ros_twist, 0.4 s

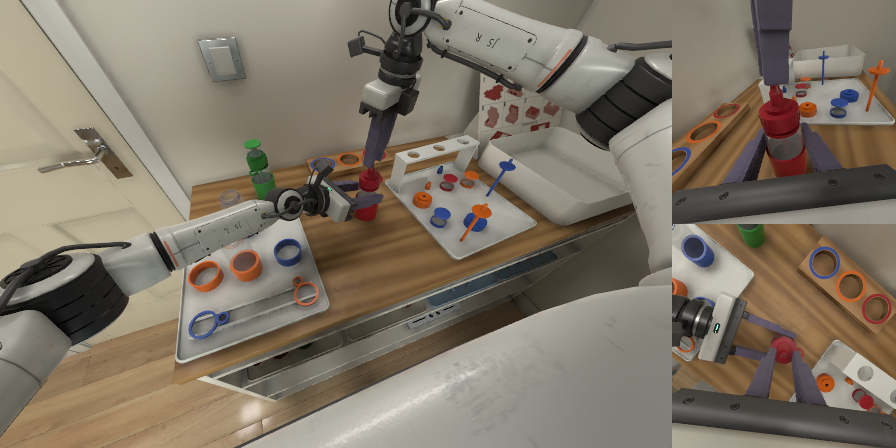R 546 -268 1050, 11 7 -99, 50 -86 0, 27. L 549 -271 945, 28 -89 -36, -96 -29 0, 57. Base. Head -20 49. Camera 144 -27 1342, 62 -23 -75, -34 -94 0

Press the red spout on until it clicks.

right_twist: {linear: {x: 0.001, y: 0.001, z: 0.008}, angular: {x: -0.14, y: 0.24, z: 0.00}}
right_gripper: {position: 0.027}
left_twist: {linear: {x: 0.000, y: 0.000, z: 0.000}, angular: {x: 0.00, y: 0.00, z: 0.00}}
left_gripper: {position: 0.048}
cmd_vel: {linear: {x: 0.000, y: 0.000}, angular: {z: 0.000}}
head: {pan: 0.00, tilt: 0.00}
